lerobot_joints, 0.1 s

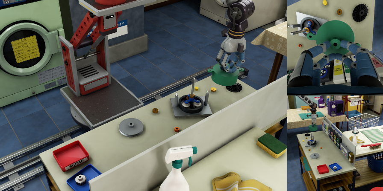R joints -13 62 71 0 47 -61, 854 155 207, 0 0 -100, 27 96 0, 22, tips 18 -18 146, 18 20 147, -18 5 141, -18 -5 141. Torso joints 565. Base. Camera 1536 -772 911, -64 46 -61, 58 81 0
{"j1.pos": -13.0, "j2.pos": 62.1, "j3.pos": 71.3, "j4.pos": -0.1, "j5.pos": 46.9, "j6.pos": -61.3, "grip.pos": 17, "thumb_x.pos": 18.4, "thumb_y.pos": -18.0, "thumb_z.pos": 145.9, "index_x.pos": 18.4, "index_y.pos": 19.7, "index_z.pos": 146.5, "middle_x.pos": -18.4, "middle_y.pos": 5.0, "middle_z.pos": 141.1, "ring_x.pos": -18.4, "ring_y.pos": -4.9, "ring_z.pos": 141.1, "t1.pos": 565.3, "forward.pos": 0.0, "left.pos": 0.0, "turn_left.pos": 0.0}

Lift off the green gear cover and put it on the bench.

{"j1.pos": -14.7, "j2.pos": 69.6, "j3.pos": 64.0, "j4.pos": 0.2, "j5.pos": 46.4, "j6.pos": -59.8, "grip.pos": 5, "thumb_x.pos": 18.4, "thumb_y.pos": 10.0, "thumb_z.pos": 132.1, "index_x.pos": 18.4, "index_y.pos": -20.7, "index_z.pos": 124.3, "middle_x.pos": -18.4, "middle_y.pos": -18.5, "middle_z.pos": 126.5, "ring_x.pos": -18.4, "ring_y.pos": 18.6, "ring_z.pos": 126.5, "t1.pos": 565.4, "forward.pos": 0.0, "left.pos": 0.0, "turn_left.pos": 0.0}
